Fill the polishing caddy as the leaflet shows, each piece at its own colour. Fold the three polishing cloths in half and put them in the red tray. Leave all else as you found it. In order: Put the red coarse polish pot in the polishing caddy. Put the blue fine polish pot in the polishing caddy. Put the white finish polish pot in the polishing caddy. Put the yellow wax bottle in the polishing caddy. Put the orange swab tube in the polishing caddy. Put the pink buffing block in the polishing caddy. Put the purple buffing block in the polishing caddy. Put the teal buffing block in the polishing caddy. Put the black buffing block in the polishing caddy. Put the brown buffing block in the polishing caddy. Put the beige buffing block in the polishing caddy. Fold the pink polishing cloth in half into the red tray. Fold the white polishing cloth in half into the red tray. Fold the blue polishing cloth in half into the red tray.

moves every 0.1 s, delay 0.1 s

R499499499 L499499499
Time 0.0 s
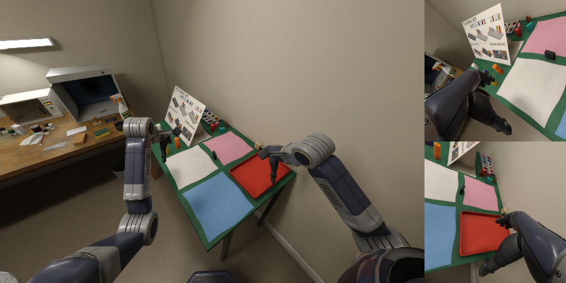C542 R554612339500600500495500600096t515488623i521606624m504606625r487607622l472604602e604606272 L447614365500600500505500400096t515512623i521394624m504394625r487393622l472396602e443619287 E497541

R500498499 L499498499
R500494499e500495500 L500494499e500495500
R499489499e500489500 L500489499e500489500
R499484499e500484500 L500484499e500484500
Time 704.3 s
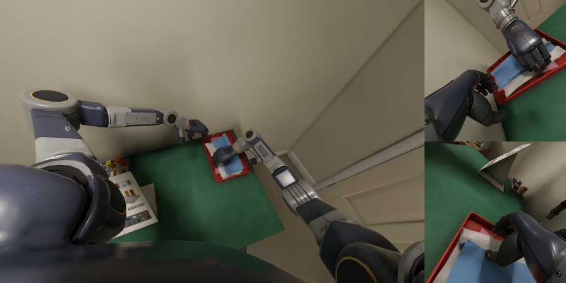C556 R512679332483598495404483476040t515519624i521574625m504575625r487575622l473577609e569617275 L480655360497600508406500466050t515486625i521420626m504420625r488420622l472418610e402562312 E512556

R503499495
R504499494
R504499495
R504500495
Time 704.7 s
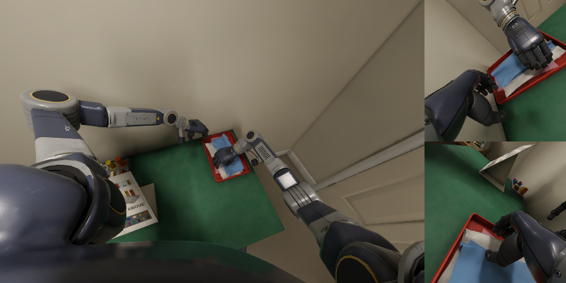C556 R513679331483598495404483476040t515519624i521574625m504575625r487575622l473577609e570618273 L480655360497600508406500466050t515486625i521420626m504420625r488420622l472418610e402562312 E512556

R504500494
R504499493
R504499493
R504499491
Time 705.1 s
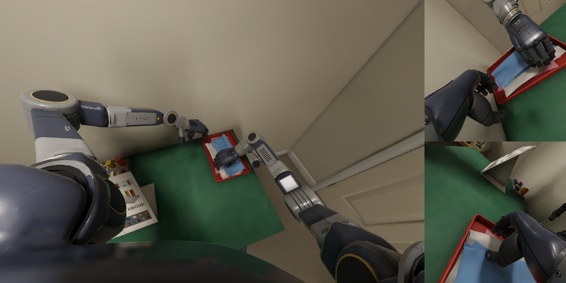C556 R514679329483598495404483476040t515519624i521574625m504575625r487575622l473577609e570620270 L480655360497600508406500466050t515486625i521420626m504420625r488420622l472418610e402562312 E512556

R504499491
R503499491
R503500490
R500500491
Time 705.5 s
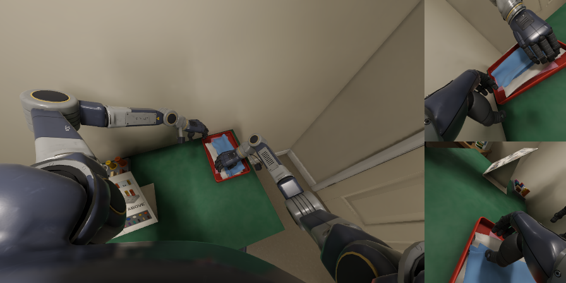C556 R516679325483598495404483476040t515519624i521574625m504575625r487575622l473577609e571622266 L480655360497600508406500466050t515486625i521420626m504420625r488420622l472418610e402562312 E512556

R497499493499500500500
R495499494
R494498495
R495494497
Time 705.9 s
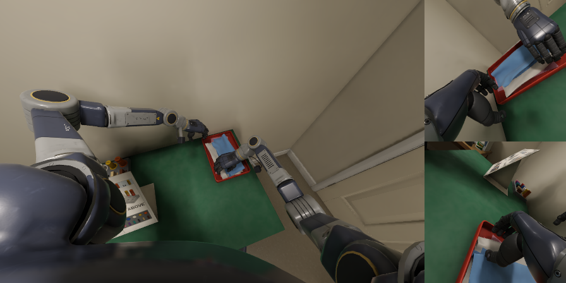C556 R514679322483598494404482476040t515519624i521574625m504575625r487575622l473577609e571623264 L480655360497600508406500466050t515486625i521420626m504420625r488420622l472418610e402562313 E512556

R497491499
R499490500501500499500
R500490500501500498500t500499500i500501500m500501500r500501500l500501500
R500492499501500498500
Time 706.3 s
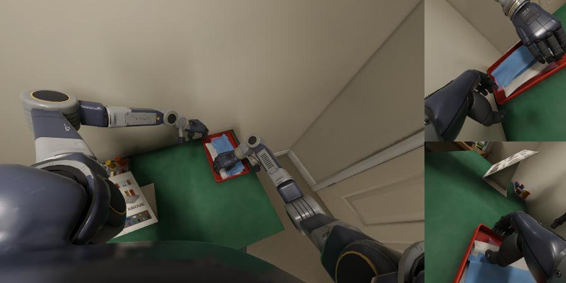C556 R513675322485599495404484476040t515519624i521574625m504575625r487575622l473577609e571623264 L480655360497600508406500466050t515486625i521420626m504420625r488420622l472418610e402562313 E512556

R500492499501500498500i500501500
R500493499t500499500
R500494500500500498500i500501500m500501500r500501500l500501500
R499494500
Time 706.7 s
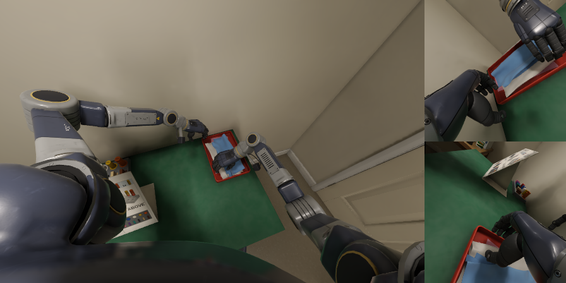C556 R513672323487599496404486476042t515518624i521575625m504576625r487576622l473578609e571623264 L480655360497600508406500466050t515486625i521420626m504420625r488420622l472418610e402562313 E512556

R499494499501500499500t500499500
R500494499501500499500
R501495498500500498500
Re504497503
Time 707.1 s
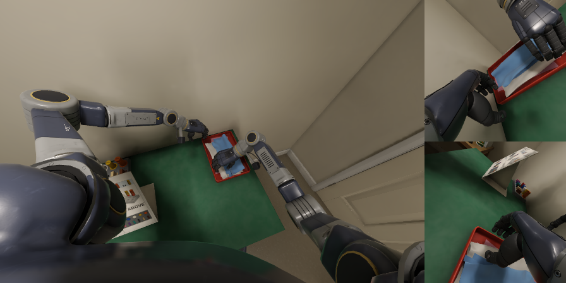C556 R512670323490599496404489476044t515517624i521576625m504576625r487577622l473579609e572622265 L480655360497600508406500466050t515486625i521420626m504420625r488420622l472418610e402562313 E512556

R500499499
hold
hold
hold
R502501499501500501500
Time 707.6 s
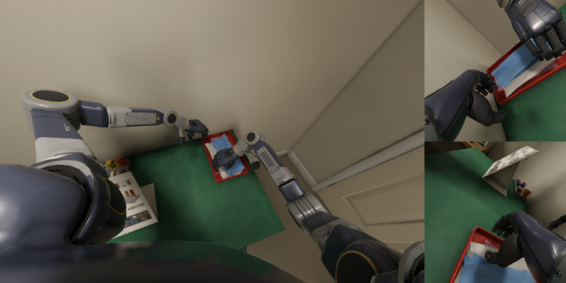C556 R512670323490599496403490476044t515517624i521576625m504576625r487577622l473579609e573622265 L480655360497600508406500466050t515486625i521420626m504420625r488420622l472418610e402562313 E512556

R504503500500500502500m500499500
R505504500
R505504501500500502500t500501500r500499500l500499500
R505505501500500502500i500499500
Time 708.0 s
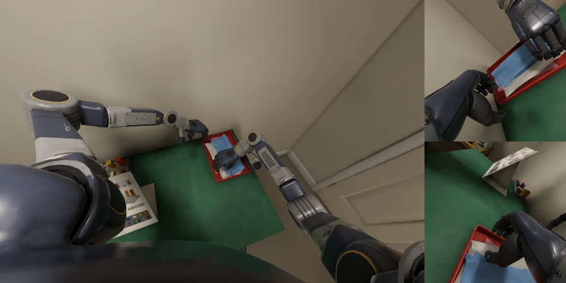C556 R514671323488599496404488476044t515517624i521576625m504576625r487577622l473579609e573622265 L480655360497600508406500466050t515486625i521420626m504420625r488420622l472418610e402562313 E512556

R505505501500500502500i499500500
R504505501500500502500t501505500i500498500m500498500
R504506501500500502500t501500500i500501500m500499500r500499500l500499500
R503507500499500502500t500505500i500497500m500498500
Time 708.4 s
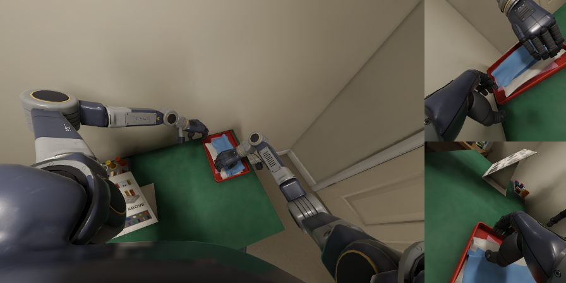C556 R515674324485599496404484476039t515520624i521575625m504574625r487576622l473578609e573622265 L480655360497600508406500466050t515486625i521420626m504420625r488420622l472418610e402562313 E512556

R502508501500500502500t500499500i500499500m500501500
R502509502m500501500
R501509502m500501500
R500506503
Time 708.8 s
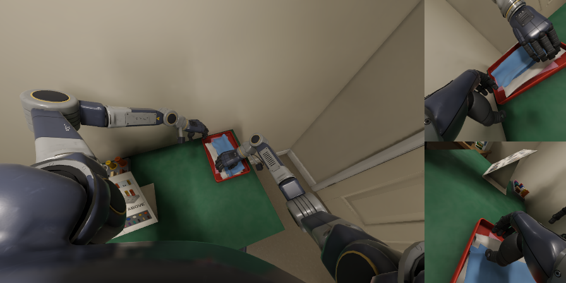C556 R516678325483598495405482476040t515520624i521574625m504575625r487575622l473577609e572622266 L480655360497600508406500466050t515486625i521420626m504420625r488420622l472418610e402562313 E512556

R499503505500500500500
R498501507
R496500508
R496500510
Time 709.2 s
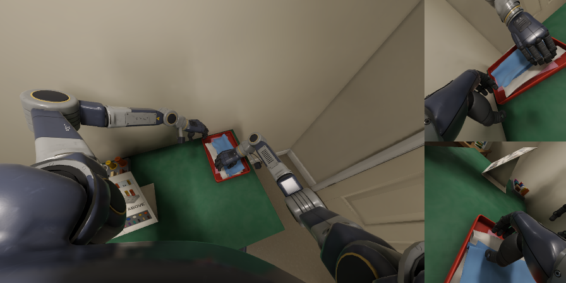C556 R515679329483598495405482476040t515520624i521574625m504575625r487575622l473577609e571620270 L480655360497600508406500466050t515486625i521420626m504420625r488420622l472418610e402562313 E512556

R496500510
R496499510
R496499509
R497499508
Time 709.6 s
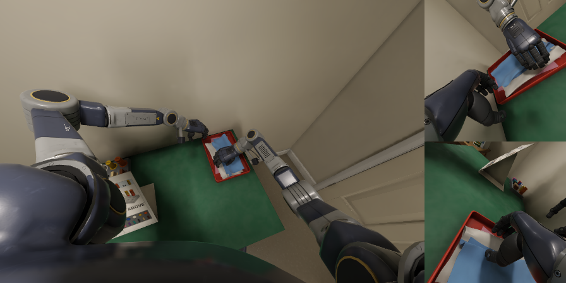C556 R513679333483598495405482476040t515520624i521574625m504575625r487575622l473577609e569617274 L480655360497600508406500466050t515486625i521420626m504420625r488420622l472418610e402562312 E512556

R497499507
R497498507
R498499506
R499499506
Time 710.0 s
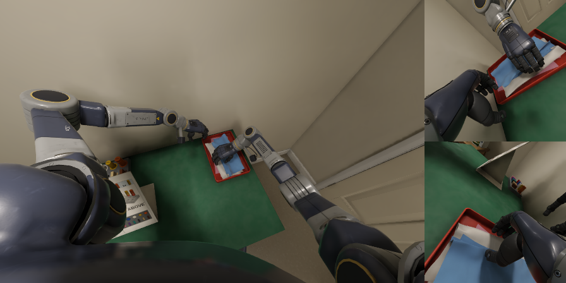C556 R512679337483598495405482476040t515520624i521574625m504575625r487575622l473577609e567615278 L480655360497600508406500466050t515486625i521420626m504420625r488420622l472418610e402562312 E512556

R498499505
R498499504
R499499504
R499500504
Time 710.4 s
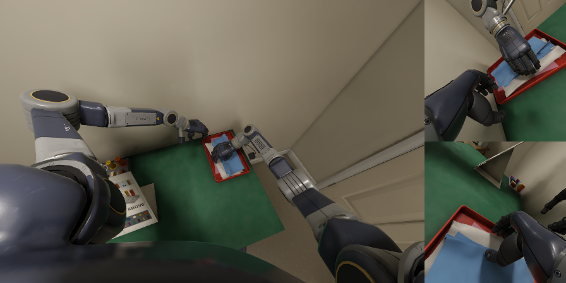C556 R511679339483598495405482476040t515520624i521574625m504575625r487575622l473577609e565613282 L480655360497600508406500466050t515486625i521420626m504420625r488420622l472418610e402562312 E512556

R499499504
hold
hold
hold
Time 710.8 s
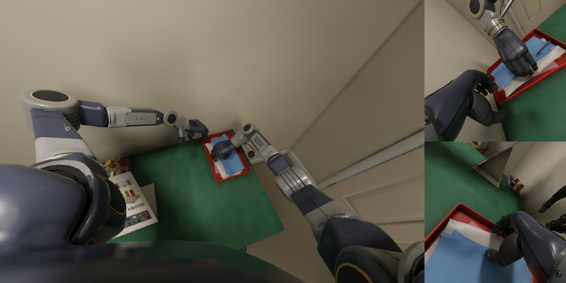C556 R510679341483598495405482476040t515520624i521574625m504575625r487575622l473577609e564611284 L480655360497600508406500466050t515486625i521420626m504420625r488420622l472418610e402562312 E512556

hold
hold
R501500498
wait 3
R501493498500500499500t500499500i500501500m500501500r500501500l500501500 L505500500i500501500m500501500r500501500l500501500
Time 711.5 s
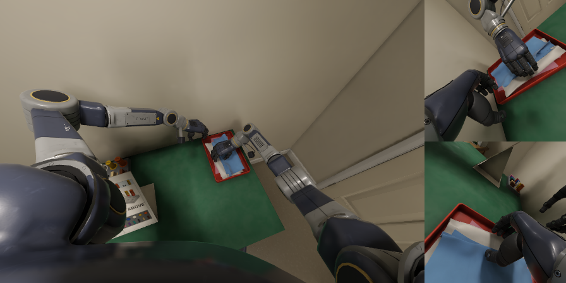C556 R510679341483598495405482476040t515520624i521574625m504575625r487575622l473577609e564611284 L480655360497600508406500466050t515486625i521420626m504420625r488420622l472418610e402562312 E512556

R502487497500500497500t500497500i500503500m500502500r500502500l500502500 L510501502t500499500r500502500l500502500
R503484496501500496500 L513503503t500494500i500503500m500502500
R504483495501500496500t500496500i500504500m500503500r500503500l500503500 L514504503t500497500m500502500r500502500
R506482492501500496500 L516504504500500501500t500491499i500505499m500503499l500502500
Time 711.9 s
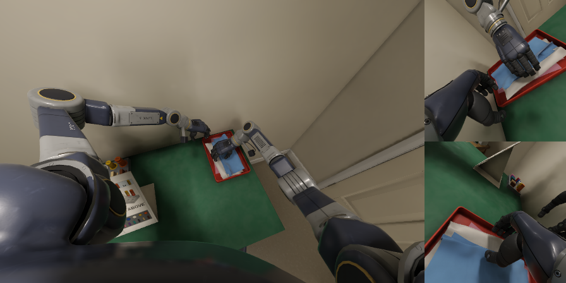C556 R511675340487599496404486476044t515518624i521576625m504577625r487577622l473579609e566612282 L483656361497600508406500466048t515484625i521422626m504421625r488421622l472419610e405562315 E512556

R508481490501500495500t500496500i500504500m500504500r500504500l500504500e514502493 L518505504499500502500t500499500i500502500m500503500r500503500
R511480487502500495500 L519506505499500503500t500494499i500503500m500502500l500503500
R513480485502500495500t500496500i500503500m500503500r500504500l500504500 L520508505t500502500i500501500m500502500
R513481483501499495500i500502500m500502500 L519509505500500502500r500501500l500502500
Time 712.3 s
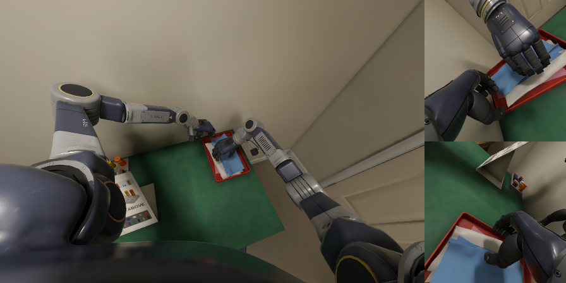C556 R514667337494600498403494476052t515514624i521580625m504580625r487580622l473583610e572614277 L490658363494600507406497466039t515479624i521425625m504425625r488424622l472421610e414562320 E512556

R513481483501500496500t500497500i500503500m500503500r500503500l500502500 L518510504500499503500t500502500m500501500r500502500l500502500
R512483484i500502500m500502500l500501500 L517510504500500503500m500501500
R512484485500500499500i500502500m500502500r500502500l500501500 L516510504500500502500m500499500
R511486486t500499500 L513510503499500501500t500495500i500502500m500501500
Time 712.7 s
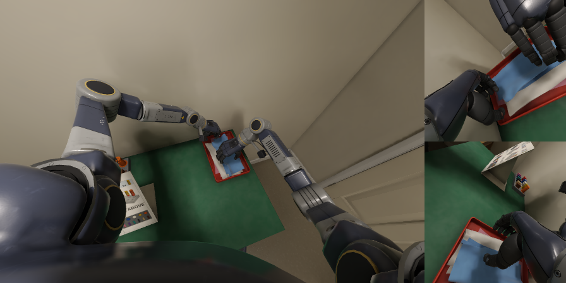C556 R520659330499600500403499476058t515510624i521583625m504583625r487584622l472586609e577617271 L498663366490599506406493466039t515480624i521426625m504426625r488426622l472424610e424564325 E512556

R509488488t500499500l500501500 L510510502499500501500t500499500i500501500l500501500
R507490489 L509509501500500501500t500494500i500503500m500502500
R506492490 L508507501501500501500t500502500i500500501
R504495494 L504504500500500501500
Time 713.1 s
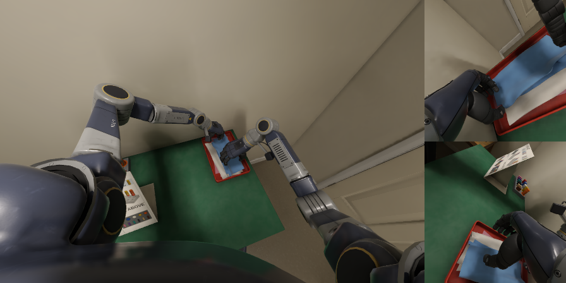C556 R525653324500600500403500476060t515509624i521584625m504584625r487585622l472587609e579619266 L504668368488599505407490466033t515476624i521428625m504427625r488426622l472425610e431569327 E512556

Li500499500
R500499499
hold
hold
L500499499
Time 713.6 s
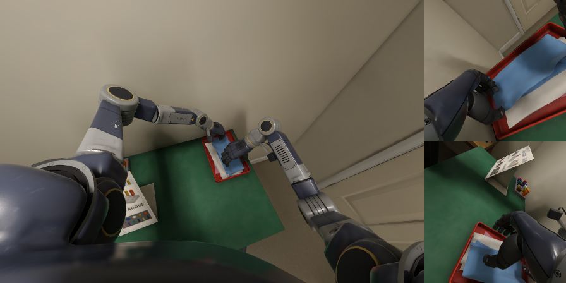C556 R525652324500600500403500476060t515509624i521584625m504584625r487585622l472587609e579619266 L504669368487599504407490466036t515479624i521428625m504428625r488426622l472425610e432569327 E512556

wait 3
R499500500
hold
R500499499
hold
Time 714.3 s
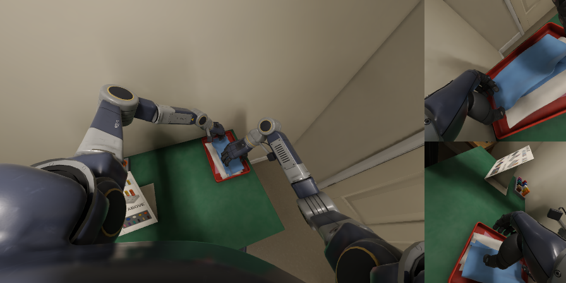C556 R525652324500600500403500476060t515509624i521584625m504584625r487585622l472587609e579619266 L504669368487599505407490466037t515479624i521428625m504428625r488426622l472425610e432569327 E512556

hold
L500501497t500498500i500501500r500501500
L499502495500500501500t500493499i500504499m500502499r500502500l501501500
L499504494500500502500t500497500i500502500m500501500
L499505494500500502500t500491498i500505499m500503499r500502500l500502500
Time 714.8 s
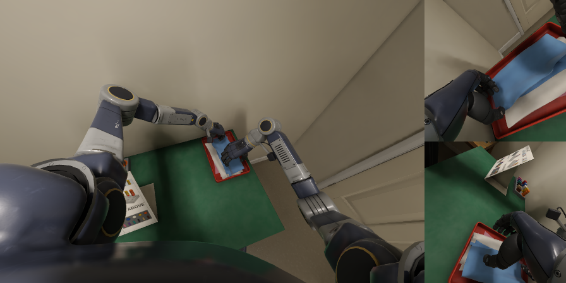C556 R525652324500600500403500476060t515509624i521584625m504584625r487585622l472587609e579619266 L504670367487599504407489466034t515477624i521429625m504428625r488427622l472425610e432569327 E512556

L499506493500500502500t500499500i500500501m500500501
L499506493500500502500t500492499i500504500m500502500r500502500l500502500
L500507494500500502500t500502501i500499500m500499500
L499508495499500502500t500505501i500499500m500501500
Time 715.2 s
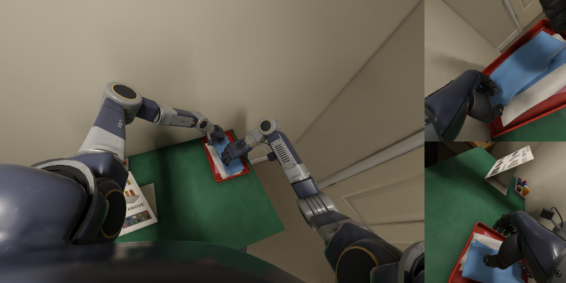C556 R525652324500600500403500476060t515509624i521584625m504584625r487585622l472587609e579619266 L503673365483599504407486466024t515470623i521433625m504430625r488430622l472427610e435568328 E512556

L499509496499500502500
L500508497499500503500
L500508498
L500507498500500501500
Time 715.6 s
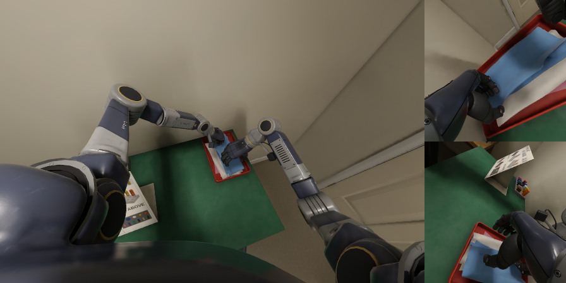C556 R525652324500600500403500476060t515509624i521584625m504584625r487585622l472587609e579619266 L503677364480598503408482466030t515476624i521431625m504430625r488430622l473428610e438570328 E512556

L500506498500500501500
L500504499
L500502499
hold
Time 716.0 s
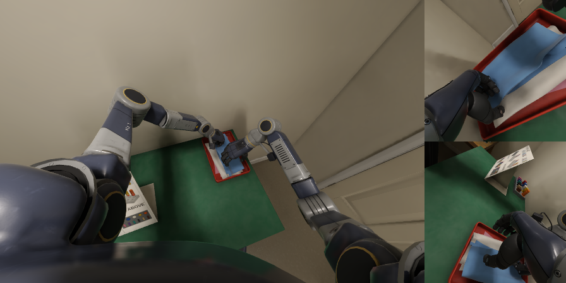C556 R525652324500600500403500476060t515509624i521584625m504584625r487585622l472587609e579619266 L503679363479598502408481466031t515476624i521431625m504430625r488430622l473428610e439572328 E512556

hold
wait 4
L499499500
L499499501
L499500502
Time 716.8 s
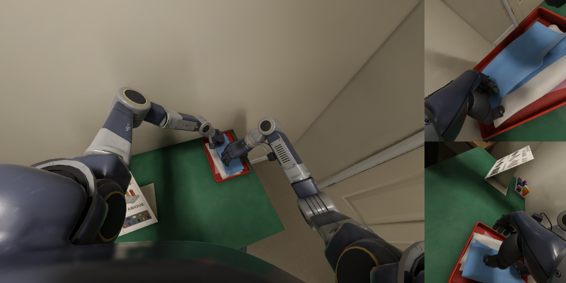C556 R525652324500600500403500476060t515509624i521584625m504584625r487585622l472587609e579619266 L502679364479598502408481466031t515476624i521431625m504430625r488430622l473428610e438572328 E512556

L500500503
L500499503
L499499504
L499499504
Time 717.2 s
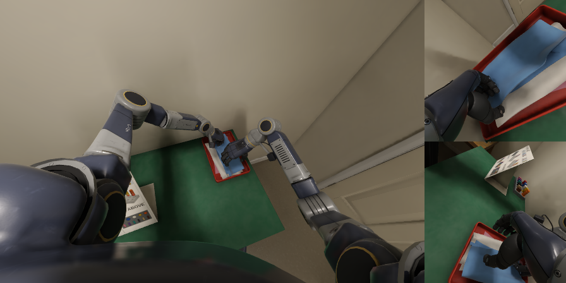C556 R525652324500600500403500476060t515509624i521584625m504584625r487585622l472587609e579619266 L502680366479598502408481466031t515476624i521431625m504430625r488430622l473428610e438573327 E512556

L499499503
L499499503
L499499502
L500499500
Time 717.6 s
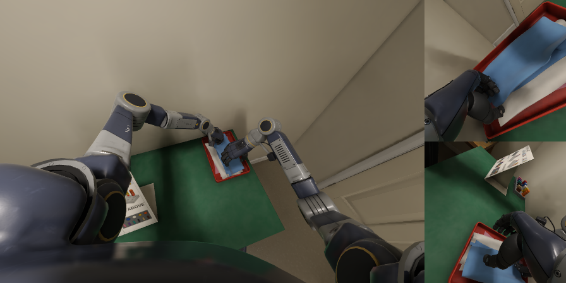C556 R525652324500600500403500476060t515509624i521584625m504584625r487585622l472587609e579619266 L502680368479598503408481466031t515476624i521431625m504430625r488430622l473428610e438575327 E512556

hold
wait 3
L501500499500500501500
L502501499499500502500
L501501499499500503500
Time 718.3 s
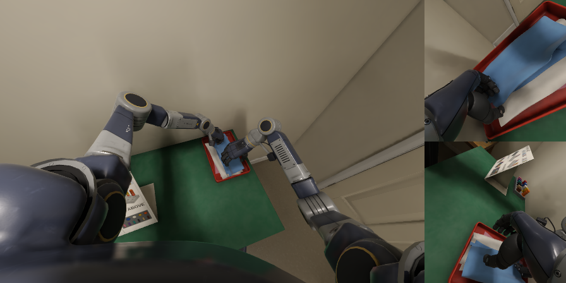C556 R525652324500600500403500476060t515509624i521584625m504584625r487585622l472587609e579619266 L502680368478597502408480466031t515476624i521431625m504430625r488430622l473428610e439575327 E512556

L501500500
L501499500500500501500
L500499501
L500499502
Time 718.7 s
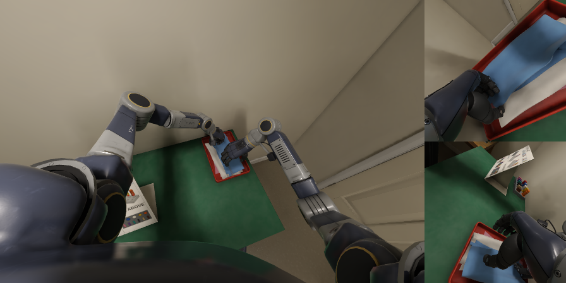C556 R525652324500600500403500476060t515509624i521584625m504584625r487585622l472587609e579619266 L503680368475597501409477466031t515476624i521431625m504430625r488430622l473428610e441575327 E512556

L500499502
L499499502
L499499502
hold
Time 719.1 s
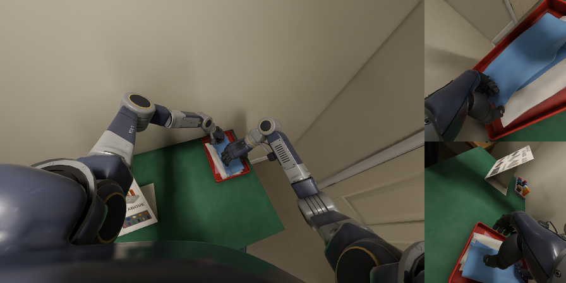C556 R525652324500600500403500476060t515509624i521584625m504584625r487585622l472587609e579619266 L502680370475597501409477466031t515476624i521431625m504430625r488430622l473428610e441576327 E512556

hold
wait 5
L500500499500500501500
L500500499499500503500
L500500499499500504500
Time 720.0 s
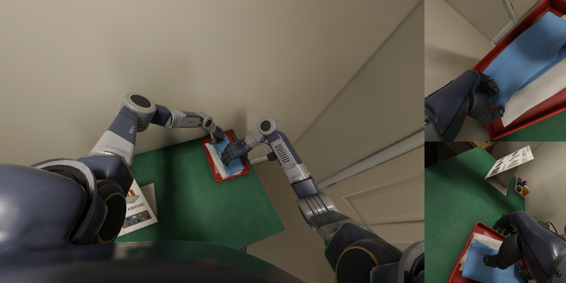C556 R525652324500600500403500476060t515509624i521584625m504584625r487585622l472587609e579619266 L502680370474597501409476466031t515476624i521431625m504430625r488430622l473428610e442576327 E512556

L501500499499500503500
hold
hold
L500499500
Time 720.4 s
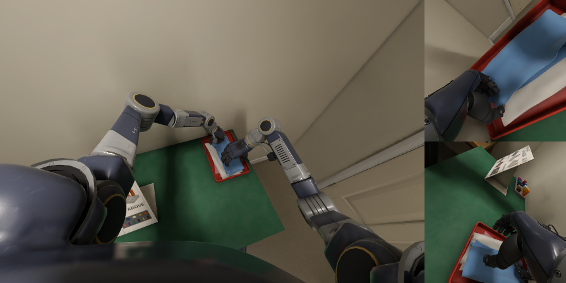C556 R525652324500600500403500476060t515509624i521584625m504584625r487585622l472587609e579619266 L502681370471596499410472467031t515476624i521431625m504430625r488430622l473428610e444576327 E512556

L501499502
L501499502
L501499502
L501499502
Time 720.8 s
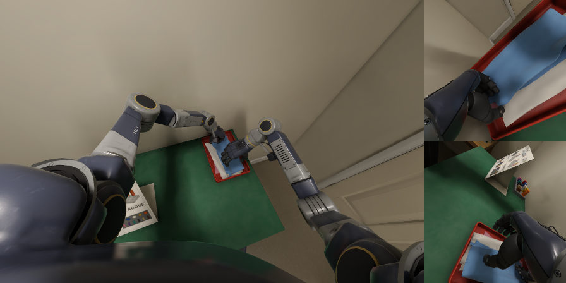C556 R525652324500600500403500476060t515509624i521584625m504584625r487585622l472587609e579619266 L503681371471596499410472467031t515476624i521431625m504430625r488430622l473428610e445576327 E512556

L501500502
hold
L500499500
hold
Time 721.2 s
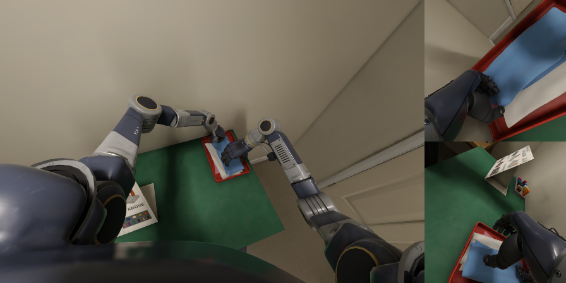C556 R525652324500600500403500476060t515509624i521584625m504584625r487585622l472587609e579619266 L503681372471596500410472467031t515476624i521431625m504430625r488430622l473428610e446577327 E512556

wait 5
R501498497t500499500i500501500m500501500r500501500l500501500 L499492498501500498500i500499500m500499500r500499500
R503495496t500498500i500502500m500502500r500502500 L499484497502500495500t500502500i500498500m500498500r500497500l500498500
R503494495l500501500 L498480496502500494500i500498500
R503493494t500498500i500502500m500502500r500502500l500501500 L498480494502500495500t500505500i500496500m500496500r500496500l500496500
